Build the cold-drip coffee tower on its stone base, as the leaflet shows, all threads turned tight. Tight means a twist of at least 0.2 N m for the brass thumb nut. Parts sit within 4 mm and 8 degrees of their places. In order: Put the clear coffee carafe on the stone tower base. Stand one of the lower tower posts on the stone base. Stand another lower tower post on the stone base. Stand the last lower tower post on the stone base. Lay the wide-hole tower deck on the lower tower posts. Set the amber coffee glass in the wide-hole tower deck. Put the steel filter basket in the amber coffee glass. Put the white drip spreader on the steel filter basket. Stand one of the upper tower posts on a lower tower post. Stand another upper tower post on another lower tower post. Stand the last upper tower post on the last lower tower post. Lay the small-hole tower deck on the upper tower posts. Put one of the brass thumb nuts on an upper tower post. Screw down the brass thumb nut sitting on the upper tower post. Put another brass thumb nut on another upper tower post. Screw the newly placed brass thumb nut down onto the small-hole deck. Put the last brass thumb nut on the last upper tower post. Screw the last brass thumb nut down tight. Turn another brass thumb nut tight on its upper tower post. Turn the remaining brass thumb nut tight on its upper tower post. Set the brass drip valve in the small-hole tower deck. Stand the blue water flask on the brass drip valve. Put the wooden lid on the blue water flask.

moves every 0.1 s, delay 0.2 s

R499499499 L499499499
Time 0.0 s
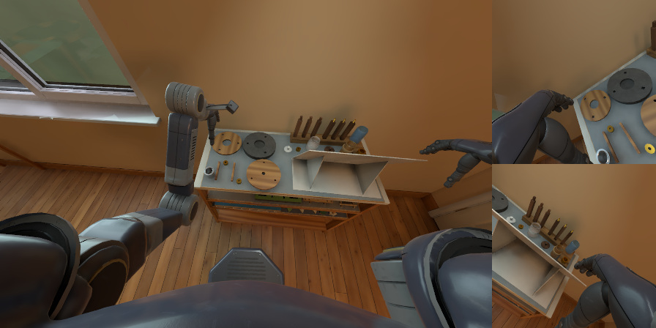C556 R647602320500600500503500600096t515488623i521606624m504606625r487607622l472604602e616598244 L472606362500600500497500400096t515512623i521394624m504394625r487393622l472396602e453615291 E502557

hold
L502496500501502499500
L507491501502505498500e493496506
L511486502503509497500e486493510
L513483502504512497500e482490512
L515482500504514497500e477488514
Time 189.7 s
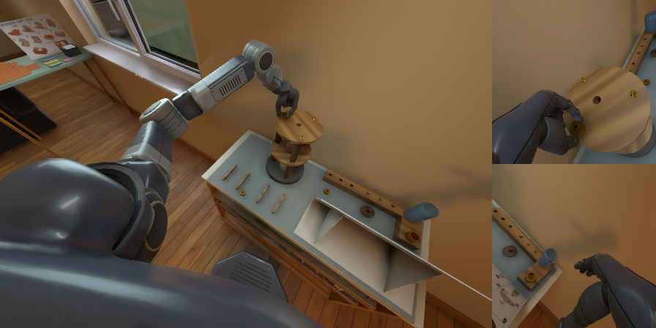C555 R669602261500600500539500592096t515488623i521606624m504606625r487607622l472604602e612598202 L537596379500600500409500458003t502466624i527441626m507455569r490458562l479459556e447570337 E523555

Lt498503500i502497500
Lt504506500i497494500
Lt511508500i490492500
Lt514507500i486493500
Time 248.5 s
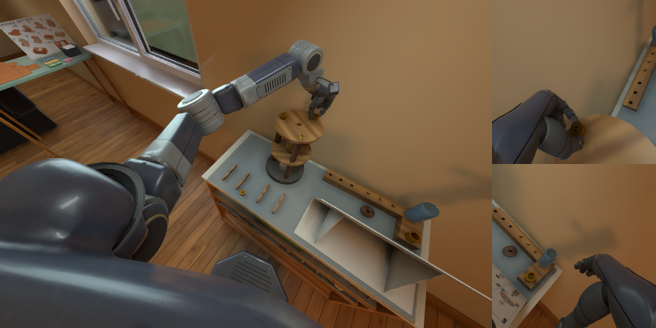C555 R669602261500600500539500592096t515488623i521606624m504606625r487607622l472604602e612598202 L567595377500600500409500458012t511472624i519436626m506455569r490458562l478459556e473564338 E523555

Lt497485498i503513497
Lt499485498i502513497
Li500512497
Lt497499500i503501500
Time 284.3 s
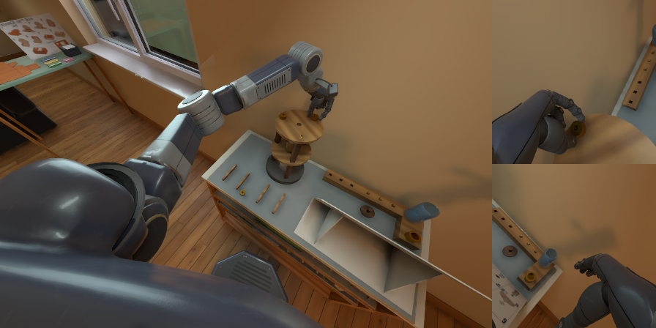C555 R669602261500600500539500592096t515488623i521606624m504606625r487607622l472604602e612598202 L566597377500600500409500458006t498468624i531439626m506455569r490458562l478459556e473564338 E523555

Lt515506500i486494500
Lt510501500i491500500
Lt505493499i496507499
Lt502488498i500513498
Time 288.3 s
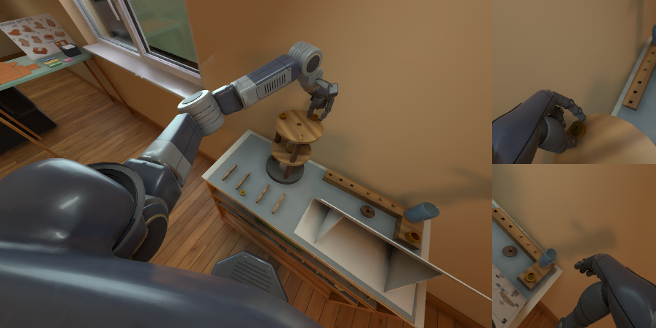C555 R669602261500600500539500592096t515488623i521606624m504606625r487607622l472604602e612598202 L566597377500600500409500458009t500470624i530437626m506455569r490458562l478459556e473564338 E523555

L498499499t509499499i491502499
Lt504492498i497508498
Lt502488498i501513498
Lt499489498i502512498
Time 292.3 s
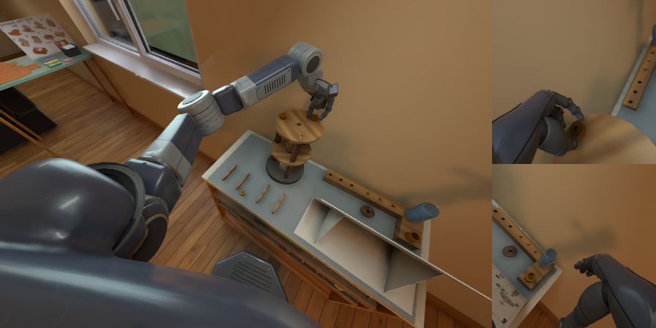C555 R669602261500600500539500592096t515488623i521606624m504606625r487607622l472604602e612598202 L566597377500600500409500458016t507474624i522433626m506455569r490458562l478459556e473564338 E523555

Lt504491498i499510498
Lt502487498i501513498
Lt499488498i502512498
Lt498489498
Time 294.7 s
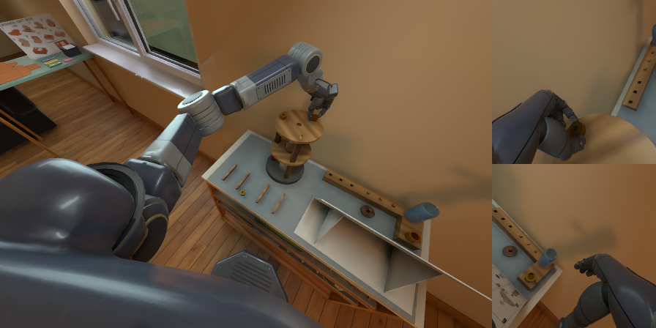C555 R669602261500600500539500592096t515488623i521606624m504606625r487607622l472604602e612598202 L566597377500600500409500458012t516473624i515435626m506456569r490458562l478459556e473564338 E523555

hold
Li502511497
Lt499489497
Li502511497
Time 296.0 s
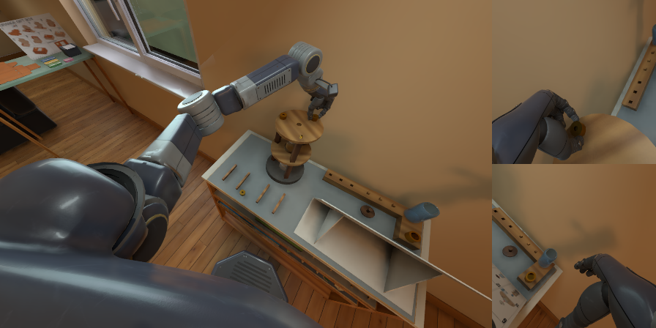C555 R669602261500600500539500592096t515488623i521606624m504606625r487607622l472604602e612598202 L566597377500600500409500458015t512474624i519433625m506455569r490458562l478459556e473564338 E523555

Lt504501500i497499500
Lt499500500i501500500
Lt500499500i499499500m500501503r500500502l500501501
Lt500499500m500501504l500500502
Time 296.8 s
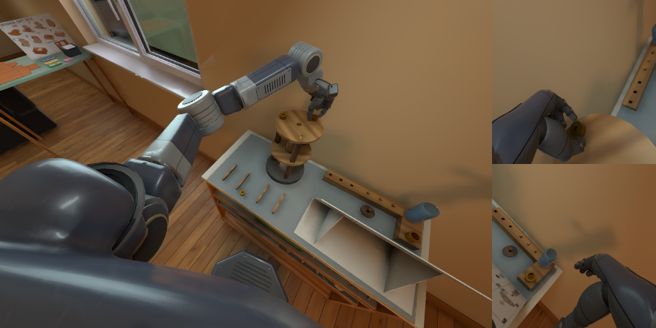C555 R669602261500600500539500592096t515488623i521606624m504606625r487607622l472604602e612598202 L566597377500600500409500458020t515477624i515429626m506457574r490459564l478459558e473564338 E523555

Ll501501501
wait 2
L498490499
L496477498e500487501
L486474491e489486504
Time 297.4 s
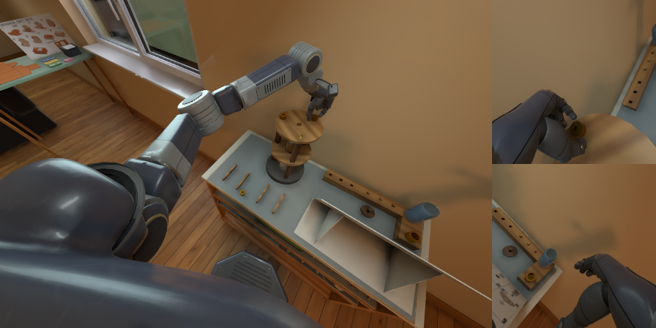C555 R669602261500600500539500592096t515488623i521606624m504606625r487607622l472604602e612598202 L566595377500600500409500458022t515479624i515428626m506457574r490459566l479461560e473564338 E523555

L471481482
L459491476
L454500473
L453506472
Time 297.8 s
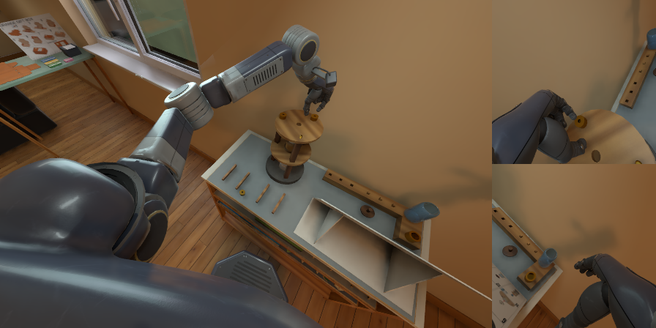C555 R669602261500600500539500592096t515488623i521606624m504606625r487607622l472604602e612598202 L556587370500600501409500458022t515479624i515428626m506457574r490459566l479461559e461562339 E523555

L454508472e456514493
L455508471e456512490
L455508471
L454509471
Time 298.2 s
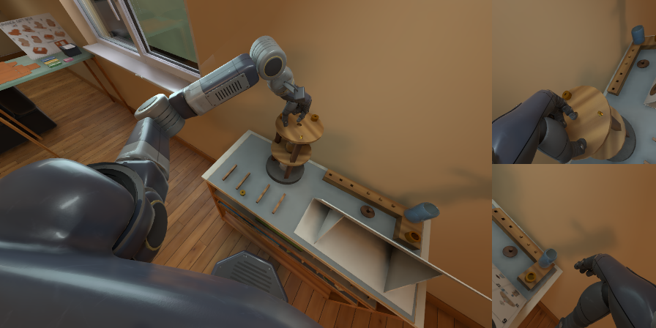C555 R669602261500600500539500592096t515488623i521606624m504606625r487607622l472604602e612598202 L536590358500600501409501458022t515479624i515428626m506457574r490459566l479461559e440569336 E523555

L453508472
L453508472e461514476
L454508472e460514472
L456514473e463520466
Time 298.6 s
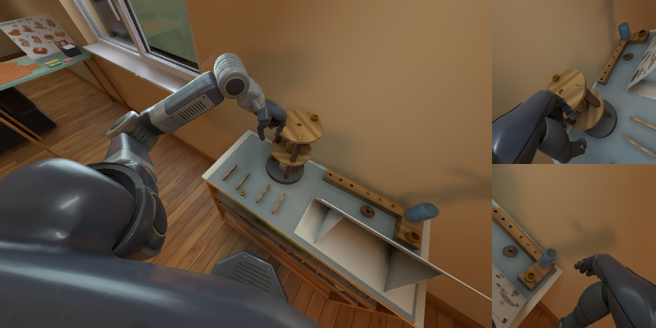C555 R669602261500600500539500592096t515488623i521606624m504606625r487607622l472604602e612598202 L517594346500600501409501458022t515479624i515428626m506457574r490459566l479461560e422576327 E523555

L459522475e467526460
L469533481e475530457
L481543488e485532459
L490549494e493531463
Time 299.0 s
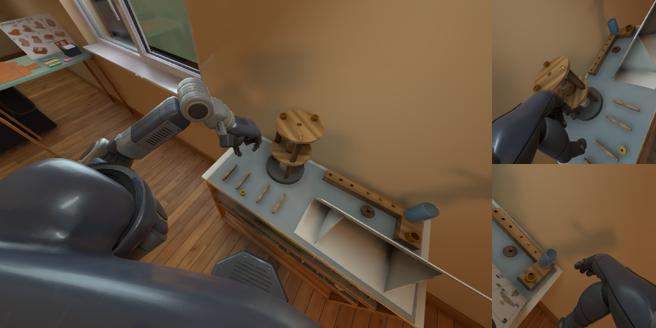C555 R669602261500600500539500592096t515488623i521606624m504606625r487607622l472604602e612598202 L500604335500600500409500458022t515479624i515428626m506457574r490459566l479461560e408587309 E523555

L496552498e498528467
L499552499e501524470
L500552499500499500500e502520472
L499552499
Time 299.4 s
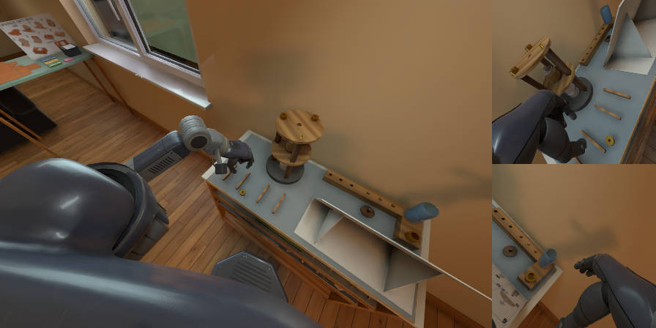C555 R669602262500600500539500592096t515488623i521606624m504606625r487607622l472604602e612598202 L498627334500600500409500458022t515479624i515428626m506457574r490459566l479461559e406600294 E523555

L498552499
L499550500
L499546500
L499537499
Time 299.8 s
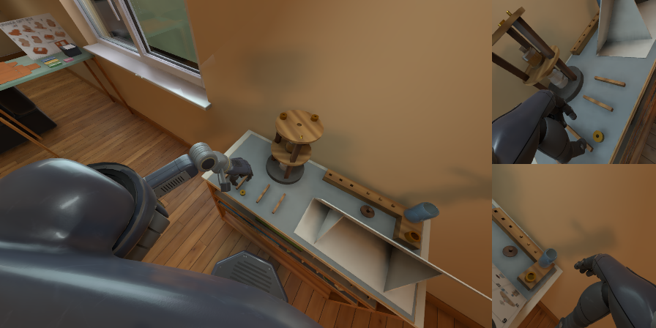C555 R669602262500600500539500592096t515488623i521606624m504606625r487607622l472604602e612598203 L498650334500600500410500457022t515479624i515428626m506457574r490459566l479461560e408607283 E523555

L499526499
L498515500
hold
hold
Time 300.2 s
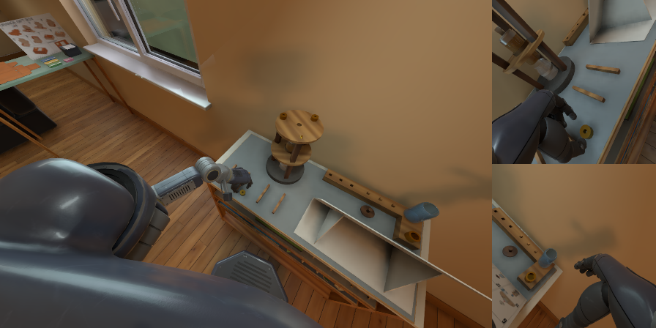C555 R669602262500600500539500592096t515488623i521606624m504606625r487607622l472604602e612598202 L497663334500600500410500457022t515479624i515428626m506457574r490459566l479461560e409609280 E523555

L500500499
L500508499
L499517499
L498518500
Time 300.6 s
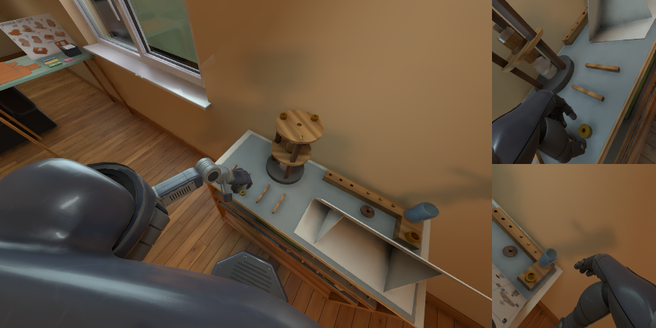C555 R669602262500600500539500592096t515488623i521606624m504606625r487607622l472604602e612598202 L498665334500600500409500457022t515479624i515428626m506457574r490459566l479461560e410609280 E523555

L499514500
L499507499
L499502499
hold
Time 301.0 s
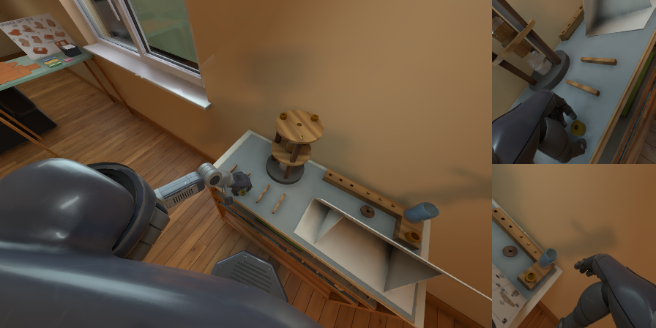C555 R669602262500600500539500592096t515488623i521606624m504606625r487607622l472604602e612598202 L497671334500600500410500457022t515479624i515428626m506457574r490459566l479461560e411610280 E523555

hold
Lt500496501i500505500
hold
Lt500495500i500505500
Lt500494500i500506500
Lt500494500i500506500
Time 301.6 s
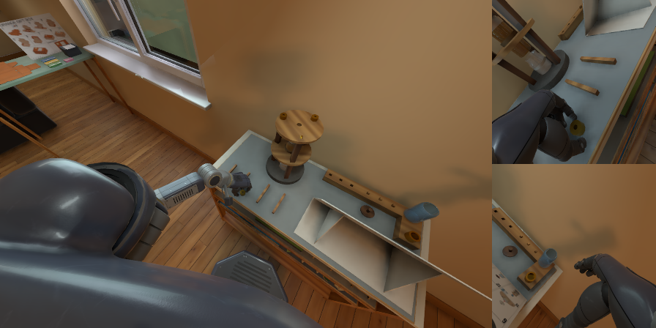C555 R669602262500600500539500592096t515488623i521606624m504606625r487607622l472604602e612598202 L497671334500600500410500457017t515476625i515431626m506457574r490459566l479461559e411610280 E523555

Lt500495500i500506500
Lt500498499i500503499
Lt501494498i501507498m500500499r500500499l500500499
Lt501490497i502511496m500500497r500500497l500500497
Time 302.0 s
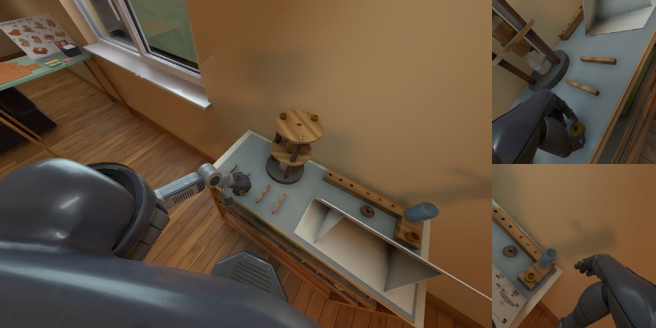C555 R669602262500600500539500592096t515488623i521606624m504606625r487607622l472604602e612598202 L497671334500600500410500457011t515472625i515435626m506457574r490459566l479461559e410610280 E523555

Lt501488497i502512497
L499493500t501488497m500500497r500500497
L499480500i501511497m500500497r500500497l501499498
L500467499m500500497l501499498
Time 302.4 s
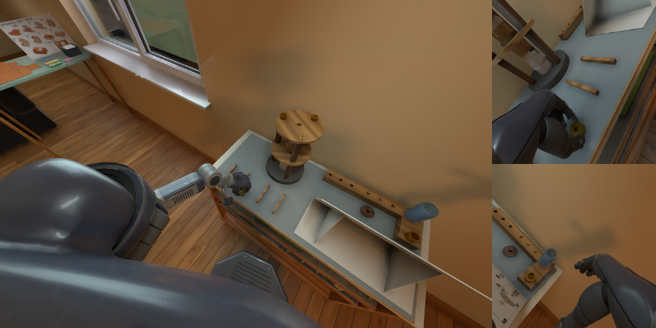C555 R669602262500600500539500592096t515488623i521606624m504606625r487607622l472604602e612598202 L497670334500600500410500457010t515472624i516437626m506457571r490460563l479461557e410610280 E523555

L499456499m500500497r500500497l501499498
L499450500m500500497r499500497l500500498
L499449500
L500450499m500500497r500499497l500500498
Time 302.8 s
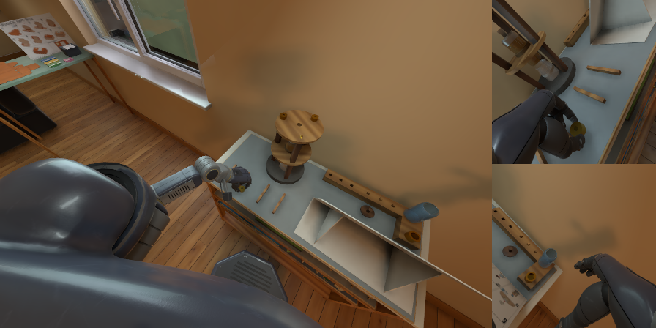C555 R669602262500600500539500592096t515488623i521606624m504606625r487607622l472604602e612598202 L497651334500600500410500457010t515472624i515437626m507456567r490459560l479460554e408606283 E523555

L499450499
L502450501
L508451503m500499498r499499499l500499499
L516454505
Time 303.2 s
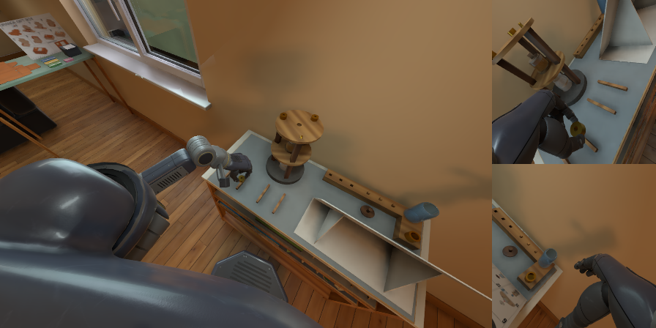C555 R669602262500600500539500592096t515488623i521606624m504606625r487607622l472604602e612598202 L498629334500600500410500457010t515472624i515437626m507456564r490459557l479460552e407601292 E523555

L524459508e518476549
L531464511r500499499l500499499e525473550
L536469513e532474547
L539472513e536475542
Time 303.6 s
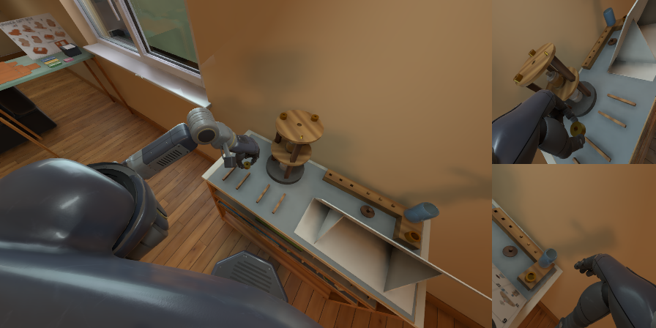C555 R669602262500600500539500592096t515488623i521606624m504606625r487607622l472604602e612598202 L506612337500600500410500457011t515472624i515437626m507455563r490458557l478459552e415591313 E523555

L540472513
L540472513
L539473513
L539473513
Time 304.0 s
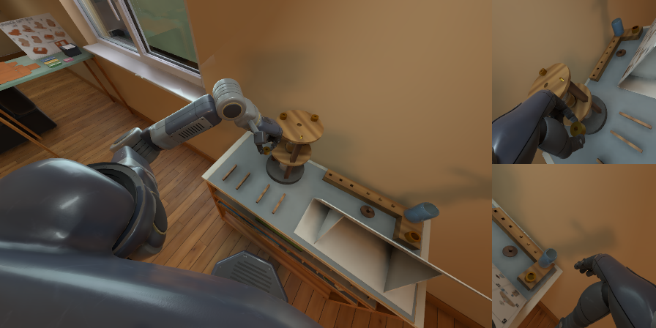C555 R669602261500600500539500592096t515488623i521606624m504606625r487607622l472604602e612598202 L524599343500600499410499457011t515472624i515437626m507455563r490457556l478458551e432580330 E523555

L539472513
L535481512e535479511
L530496511e527488506
L521508507
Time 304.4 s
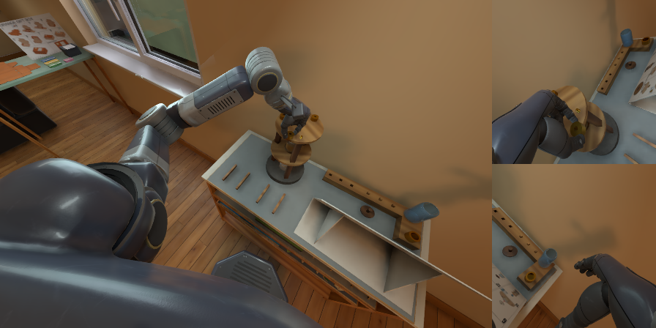C555 R669602261500600500539500592096t515488623i521606624m504606625r487607622l472604602e612598202 L542588349500600499410499457011t515472624i515437626m507455563r490457556l478458551e449569338 E523555

L508514503
L500513501
L497507499
L498501499
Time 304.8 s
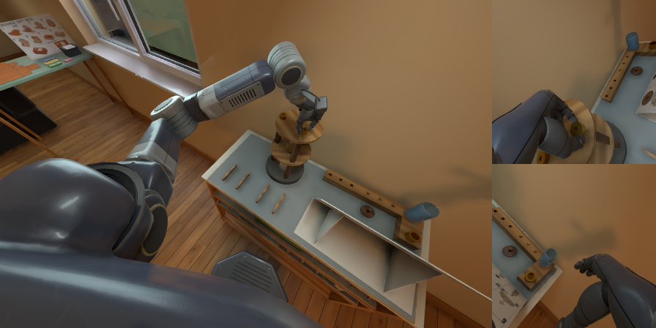C555 R669602261500600500539500592096t515488623i521606624m504606625r487607622l472604602e612598202 L550592352499600500410499457011t515472624i515437626m507455563r490457556l478458551e453570338 E523555

hold
hold
hold
L498501501
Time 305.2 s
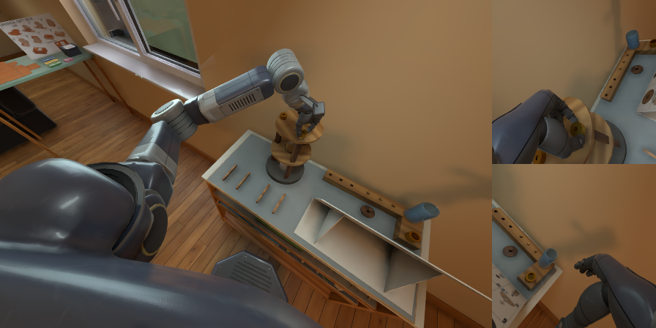C555 R669602261500600500539500592096t515488623i521606624m504606625r487607622l472604602e612598202 L550593352500600500410500457011t515472624i515437626m507455563r490457556l478458551e454571338 E523555

L498502501
L499503500
L499503499
L499504499
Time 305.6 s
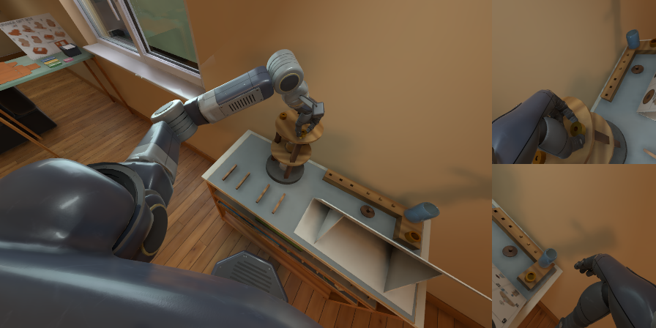C555 R669602261500600500539500592096t515488623i521606624m504606625r487607622l472604602e612598202 L550594353500600500410500457011t515472624i515437626m507455563r490457556l478458551e453571338 E523555

L498504499
L498503499
hold
hold
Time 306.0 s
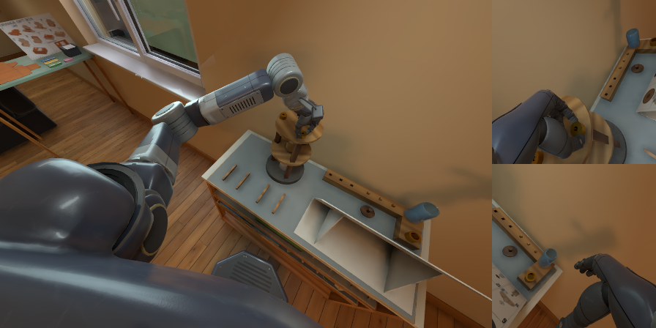C555 R669602261500600500539500592096t515488623i521606624m504606625r487607622l472604602e612598202 L550595353500600500410500457011t515472624i515437626m507455563r490457556l478458551e453573337 E523555

hold
L499501500
Lt501496499i501504499m500500501r500500501l500500501
L498500499t500504500i500496500m500500502r500501502
Lt500505500i500495500m500500503r500501503l500501502
Lm500500503l501501502
Lt500502500r500500502l501501502
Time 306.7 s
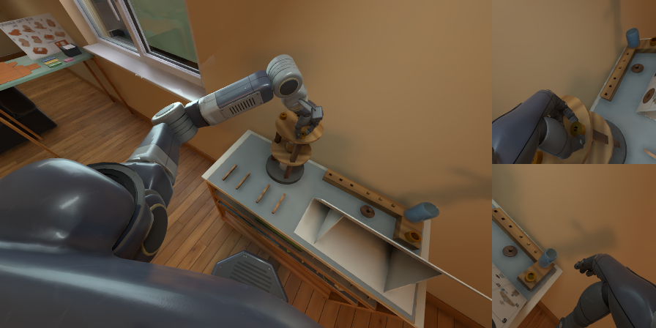C555 R669602261500600500539500592096t515488623i521606624m504606625r487607622l472604602e612598202 L550595353500600500410500457014t515474624i515435625m507455564r490458557l478458552e453573337 E523555

Lm500500502
Lt500499500i500502500r500500502l500500501
Lt500495499i500505499m500500502l500500501
Lt501489499i501511499
Lt501487498i501513498
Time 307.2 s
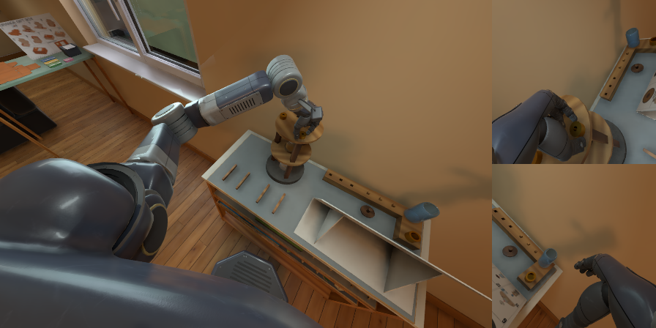C555 R669602261500600500539500592096t515488623i521606624m504606625r487607622l472604602e612598202 L550596353500600500410500457014t515474624i515434625m507456568r490458561l478459555e453573337 E523555

Lt498489498i502512498
Lm500500501r500500501l501500501
Lt497489498i504511497
Lt497488498i504511497
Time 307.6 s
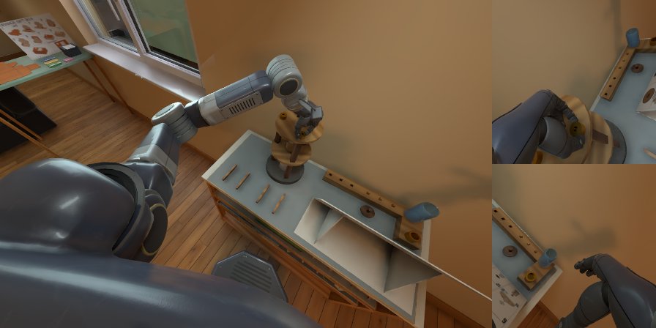C555 R669602261500600500539500592096t515488623i521606624m504606625r487607622l472604602e612598202 L550595353500600500410500457011t513472624i516437626m507456569r490458561l478459555e453573337 E523555

Lt497487498i505512497
Lt497486498i504512497
Lt498486498i503513497
Lt499486498i501513496
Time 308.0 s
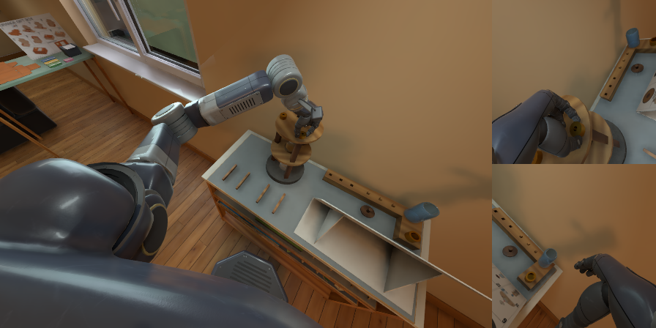C555 R669602261500600500539500592096t515488623i521606624m504606625r487607622l472604602e612598202 L550595353500600500410500457008t507470625i523438626m507456569r490458562l479459556e453573337 E523555

Lt501486498i500513496
Lt497497500i503502500
Lt495501500i504499500
Lt496502500i503497500
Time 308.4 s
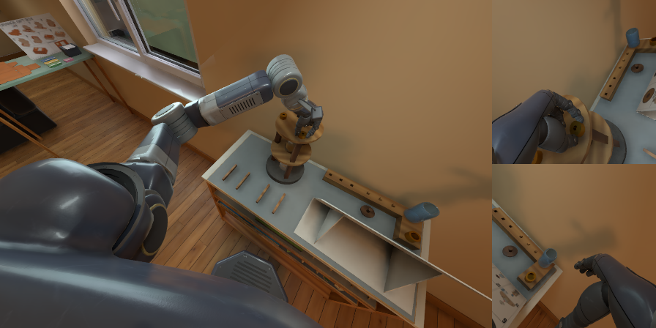C555 R669602261500600500539500592096t515488623i521606624m504606625r487607622l472604602e612598202 L550595353500600500410500457002t501466624i528442626m507456569r490458562l479459556e453573337 E523555

Lt501505500i500495500
Lt508507500i493493500
Lt514508500i488493500
Lt514506500i487495500
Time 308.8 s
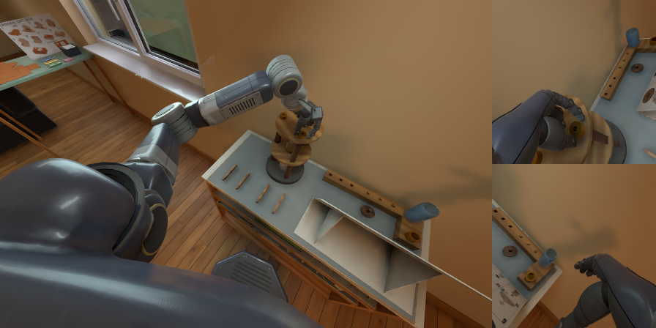C555 R669602261500600500539500592096t515488623i521606624m504606625r487607622l472604602e612598202 L550596353500600500410500457011t503472625i526436626m507456569r490458562l479459556e453573337 E523555

Lt509500499i491500499
Lt504493498i496507498
Lt502488498i500512498
Lt499488498i502512498
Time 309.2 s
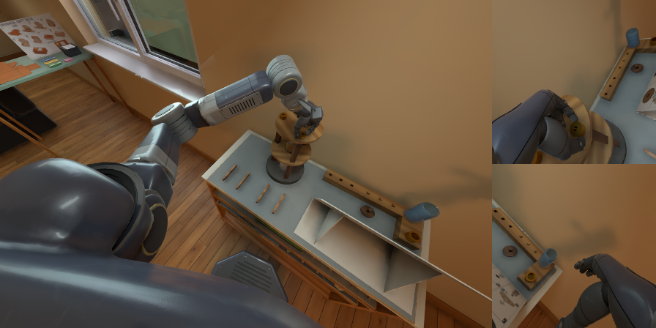C555 R669602261500600500539500592096t515488623i521606624m504606625r487607622l472604602e612598202 L550596353500600500410500457013t514473624i515435625m507456569r490458562l479459556e453573337 E523555

hold
Lt498489498i503511497
Lt497488498i503511497
Lt496488498i504512497
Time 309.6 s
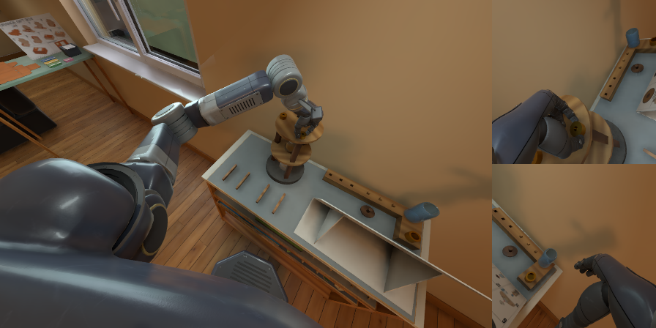C555 R669602261500600500539500592096t515488623i521606624m504606625r487607622l472604602e612598202 L550595353500600500410500457011t513472624i517437626m507456569r490458562l479459556e453573337 E523555

Lt496487498i504512497
Lt497486498i504513497
Lt499485498i503513497
Li501513497
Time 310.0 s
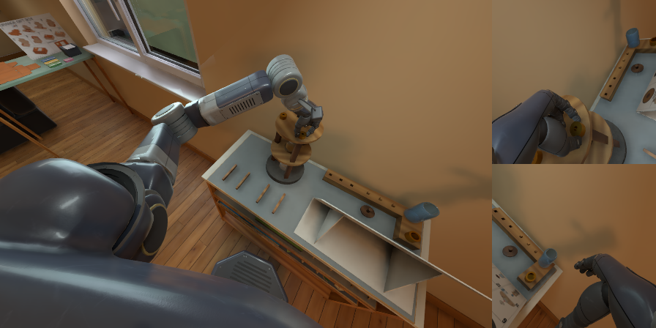C555 R669602261500600500539500592096t515488623i521606624m504606625r487607622l472604602e612598202 L550595353500600500410500457008t506470625i523439626m507456569r490458562l479459556e453573337 E523555

Lt497496499i503503499
Lt496499499i503500499
Lt495501500i504498499
L499500500t498503500i501497500
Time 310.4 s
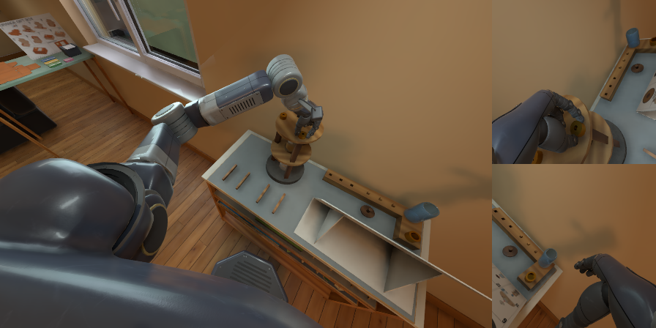C555 R669602261500600500539500592096t515488623i521606624m504606625r487607622l472604602e612598202 L550595353500600500410500457004t500467624i529441626m507456569r490458562l479459556e453573337 E523555

Lt505506500i496494500
Lt512508500i489493500
Lt515507500i486494500
Lt511503500i489498500
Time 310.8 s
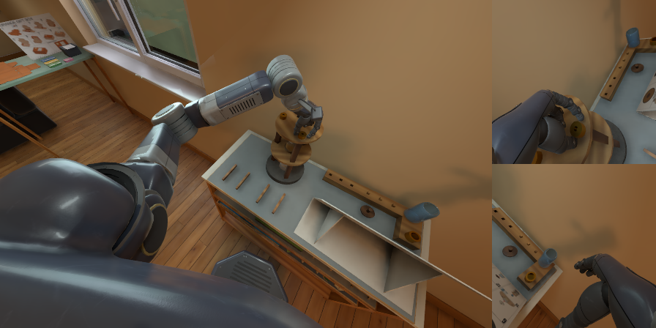C555 R669602261500600500539500592096t515488623i521606624m504606625r487607622l472604602e612598202 L550596353500600500410500457012t503472624i526436625m507456569r490458562l479459556e453573337 E523555

Lt506496499i495505499
Lt503489498i500511498
Lt502487498i501513498
Lt499488498
